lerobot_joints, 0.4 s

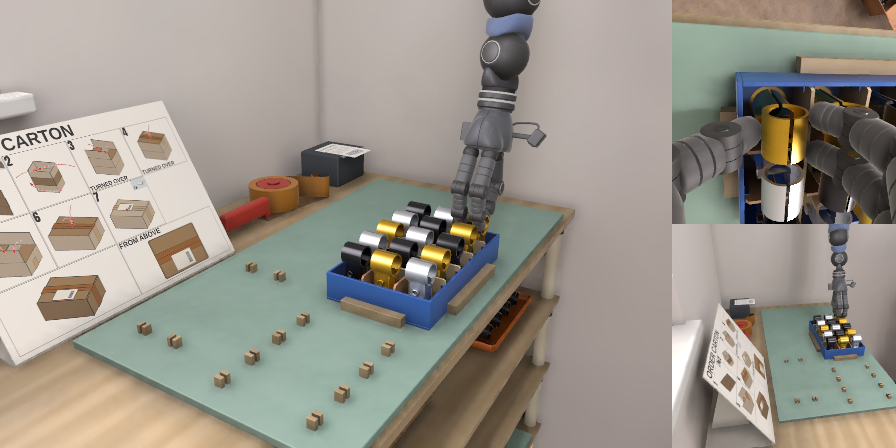R joints 24 124 -112 128 8 -3 71, 71 -703 93, 24 3 -97, 96 11 24, 32, tips 0 -28 176, 15 27 178, -15 27 178. Torso joints 877. Base. Camera 949 -264 470, -70 -60 -38, -65 76 -1
{"j1.pos": 24.0, "j2.pos": 124.2, "j3.pos": -111.9, "j4.pos": 128.3, "j5.pos": 8.0, "j6.pos": -3.0, "j7.pos": 70.8, "grip.pos": 21, "thumb_x.pos": 0.0, "thumb_y.pos": -27.6, "thumb_z.pos": 176.3, "index_x.pos": 15.2, "index_y.pos": 26.7, "index_z.pos": 178.2, "middle_x.pos": -15.2, "middle_y.pos": 27.1, "middle_z.pos": 177.7, "t1.pos": 876.7, "forward.pos": 0.0, "left.pos": 0.0, "turn_left.pos": 0.0}

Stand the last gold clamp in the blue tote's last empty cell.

{"j1.pos": 23.2, "j2.pos": 126.5, "j3.pos": -110.7, "j4.pos": 129.5, "j5.pos": 7.2, "j6.pos": -2.0, "j7.pos": 71.0, "grip.pos": 23, "thumb_x.pos": 0.0, "thumb_y.pos": -30.5, "thumb_z.pos": 176.3, "index_x.pos": 15.2, "index_y.pos": 29.5, "index_z.pos": 178.1, "middle_x.pos": -15.2, "middle_y.pos": 29.9, "middle_z.pos": 177.7, "t1.pos": 876.8, "forward.pos": 0.0, "left.pos": 0.0, "turn_left.pos": 0.0}
